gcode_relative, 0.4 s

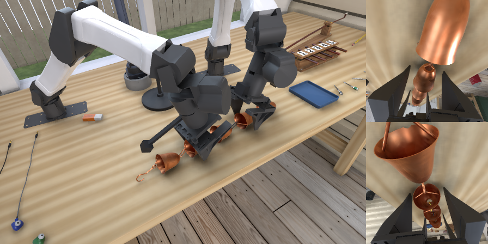R 409 57 14, -10 37 -92, -98 -21 1, 75. L 372 240 17, 8 -37 -92, 98 21 0, 75. Camera 793 -101 470, -71 24 -66, 37 93 -6

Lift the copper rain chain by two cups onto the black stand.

T1 G91 G1 X2.2 Y0.9 Z-0.5 A0.2 B-0.6 C0.0 S36.8
T2 G91 G1 X0.0 Y0.0 Z0.0 A0.0 B0.1 C0.1 S38.2
